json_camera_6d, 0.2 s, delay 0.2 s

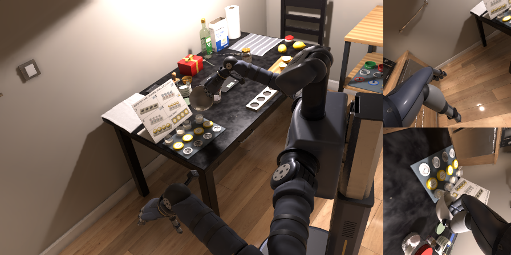R 112 -184 1798, -12 25 96, -65 71 -27, 0, tips 14 40 124, 19 56 125, 4 50 125, -13 49 122, -28 51 109. L -87 297 1026, 15 78 61, 84 23 -49, 96, tips 15 12 123, 21 -106 124, 4 -106 125, -13 -107 122, -28 -104 102. Base. Camera 1875, -15 -78 -61
{"right": {"position": [0.112, -0.184, 1.798], "rotation": [0.748, 0.659, -0.083, -0.654, 0.709, -0.266], "gripper": 0.000, "thumb": [0.014, 0.040, 0.124], "index": [0.019, 0.056, 0.125], "middle": [0.004, 0.050, 0.125], "ring": [-0.013, 0.049, 0.122], "little": [-0.028, 0.051, 0.109]}, "left": {"position": [-0.087, 0.297, 1.026], "rotation": [0.520, -0.590, 0.618, 0.841, 0.226, -0.492], "gripper": 0.096, "thumb": [0.015, 0.012, 0.123], "index": [0.021, -0.106, 0.124], "middle": [0.004, -0.106, 0.125], "ring": [-0.013, -0.107, 0.122], "little": [-0.028, -0.104, 0.102]}, "base": [0.000, 0.000, 0.000]}

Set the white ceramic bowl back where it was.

{"right": {"position": [0.149, -0.168, 1.796], "rotation": [0.566, 0.785, -0.251, -0.816, 0.491, -0.303], "gripper": 0.000, "thumb": [0.011, 0.065, 0.112], "index": [0.020, 0.043, 0.119], "middle": [0.005, 0.045, 0.122], "ring": [-0.012, 0.048, 0.121], "little": [-0.027, 0.048, 0.108]}, "left": {"position": [-0.086, 0.298, 1.026], "rotation": [0.520, -0.590, 0.618, 0.841, 0.226, -0.492], "gripper": 0.096, "thumb": [0.015, 0.012, 0.123], "index": [0.021, -0.106, 0.124], "middle": [0.004, -0.106, 0.125], "ring": [-0.013, -0.107, 0.122], "little": [-0.028, -0.104, 0.102]}, "base": [0.000, 0.000, 0.000]}
